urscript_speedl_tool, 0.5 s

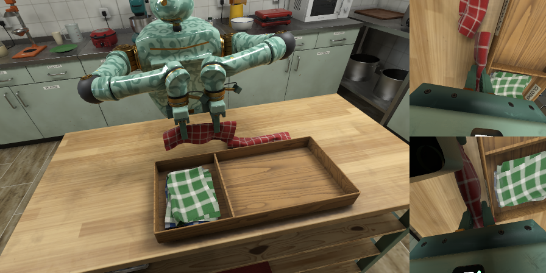R -102 476 601, 2 100 -8, 16 -8 -98, 19. L 14 476 627, 1 100 -7, 16 -7 -98, 9. Base. Camera 606, -4 63 77, 100 6 0

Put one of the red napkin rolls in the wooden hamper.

speedl(in_tool([0.000, 0.000, 0.000, 0.00, 0.00, 0.00]), a=5) # right
rq_move(218) # right
speedl(in_tool([0.000, 0.000, 0.000, 0.00, 0.00, 0.00]), a=5) # left
rq_move(238) # left
set_base([0.001, 0.008, 0.000])
